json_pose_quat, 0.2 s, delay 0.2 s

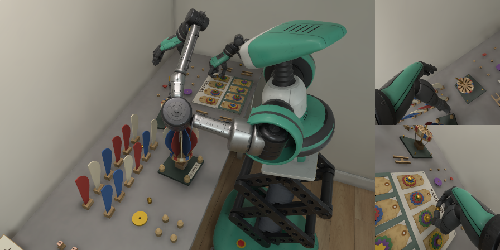R 420 -392 61, 0 0 -100, 82 58 0, 2, tips 18 34 106, 19 57 108, 6 45 63, -10 42 56, -22 42 51. L 500 -16 343, 0 0 -100, -100 0 0, 96, tips 15 12 123, 21 -106 124, 4 -106 125, -13 -107 122, -28 -104 102. Base. Camera 60 935 975, 27 -69 -68, -93 -37 0
{"right": {"position": [0.420, -0.392, 0.061], "rotation": [0.001, -0.461, -0.887, 0.000], "gripper": 0.002, "thumb": [0.018, 0.034, 0.106], "index": [0.019, 0.057, 0.108], "middle": [0.006, 0.045, 0.063], "ring": [-0.010, 0.042, 0.056], "little": [-0.022, 0.042, 0.051]}, "left": {"position": [0.500, -0.016, 0.343], "rotation": [0.001, 0.708, -0.706, -0.001], "gripper": 0.096, "thumb": [0.015, 0.012, 0.123], "index": [0.021, -0.106, 0.124], "middle": [0.004, -0.106, 0.125], "ring": [-0.013, -0.107, 0.122], "little": [-0.028, -0.104, 0.102]}, "base": [0.000, 0.000, 0.000]}

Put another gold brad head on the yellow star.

{"right": {"position": [0.315, -0.402, 0.055], "rotation": [0.003, -0.406, -0.914, 0.006], "gripper": 0.000, "thumb": [0.019, 0.039, 0.104], "index": [0.019, 0.053, 0.106], "middle": [0.006, 0.045, 0.064], "ring": [-0.011, 0.042, 0.056], "little": [-0.021, 0.041, 0.051]}, "left": {"rotation": [0.000, 0.708, -0.706, -0.001]}}
